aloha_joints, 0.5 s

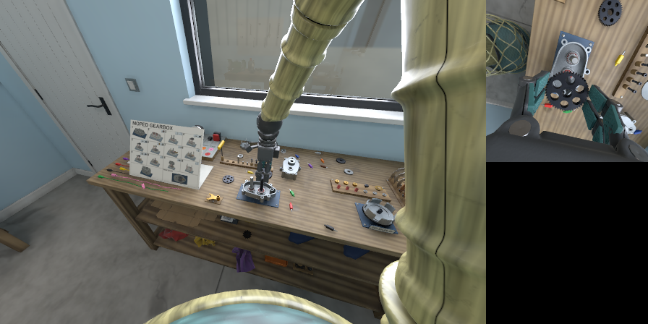R joints 154 -5 4 119 4 -35 114, 637 -164 156, 1 0 -100, 93 -38 1, 71. Torso joints 617. Base. Camera 136 -10 618, 78 -10 -62, -13 -99 0
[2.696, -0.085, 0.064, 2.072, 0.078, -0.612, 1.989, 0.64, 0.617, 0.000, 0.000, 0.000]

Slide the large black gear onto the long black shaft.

[2.686, -0.084, 0.069, 2.071, 0.082, -0.600, 1.989, 0.55, 0.618, 0.000, 0.000, 0.000]
